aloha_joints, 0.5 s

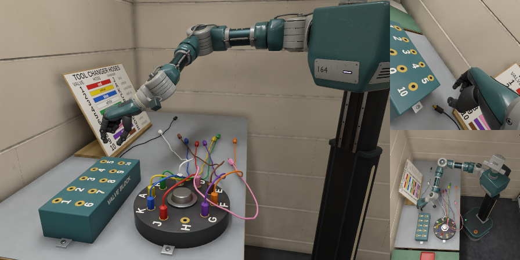R joints 87 53 -111 93 27 -54 85, 662 -296 107, 22 -18 -96, 94 -23 26, 13, tips 15 27 124, 15 66 126, 6 44 75, -10 40 66, -21 39 60. Torso joints 779. Base. Camera 808 504 404, -45 -83 -32, -88 47 1
[1.518, 0.920, -1.943, 1.615, 0.472, -0.944, 1.487, 0.13, 0.015, 0.027, 0.124, 0.015, 0.066, 0.126, 0.006, 0.044, 0.075, -0.010, 0.040, 0.066, -0.021, 0.039, 0.060, 0.779, 0.000, 0.000, 0.000]

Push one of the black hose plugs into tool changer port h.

[1.526, 0.861, -2.009, 1.424, 0.857, -0.857, 1.201, 0.13, 0.015, 0.028, 0.124, 0.015, 0.066, 0.125, 0.006, 0.044, 0.074, -0.010, 0.040, 0.066, -0.021, 0.040, 0.059, 0.780, 0.000, 0.000, 0.000]
